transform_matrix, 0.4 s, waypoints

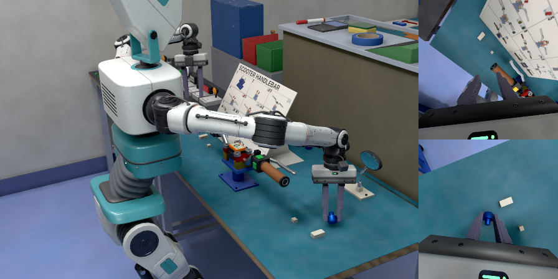R 482 -464 36, -9 -14 -99, -87 50 1, 30. L 351 287 248, -6 -17 -98, 79 -61 6, 49. Base. Camera -406 -1523 930, 37 83 -41, 90 -43 -5
right matrix: -0.493 -0.865 -0.091 0.482 -0.854 0.501 -0.141 -0.464 0.168 0.008 -0.986 0.036; gripper: 0.030
left matrix: 0.613 0.788 -0.055 0.351 0.772 -0.613 -0.171 0.287 -0.169 0.062 -0.984 0.248; gripper: 0.049
base: 0.000 0.000 0.000

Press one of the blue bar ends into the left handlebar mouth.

right matrix: -0.402 -0.864 -0.304 0.485 -0.690 0.504 -0.519 -0.461 0.602 0.002 -0.799 0.033; gripper: 0.020
left matrix: 0.613 0.788 -0.057 0.351 0.771 -0.613 -0.172 0.287 -0.171 0.061 -0.983 0.247
